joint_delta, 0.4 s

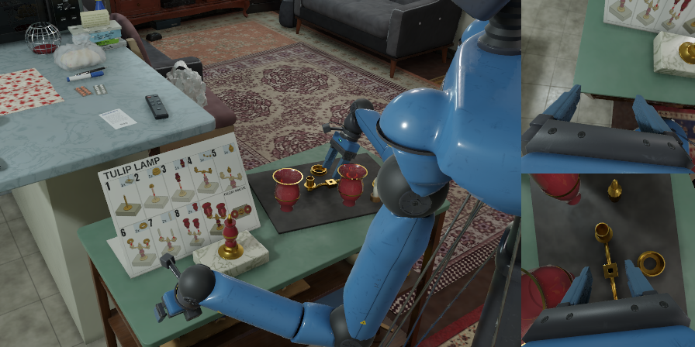R joints 39 25 75 25 -101 91, 526 -444 793, 23 33 -91, 82 -57 0, 59. L joints 25 5 106 27 -88 133, 533 327 819, 51 -27 -82, -45 -89 2, 94. Torso joints 618. Base. Camera -124 999 1783, 46 -71 -54, -84 -55 0

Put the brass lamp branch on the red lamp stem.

R500502483499512488491 B500500500
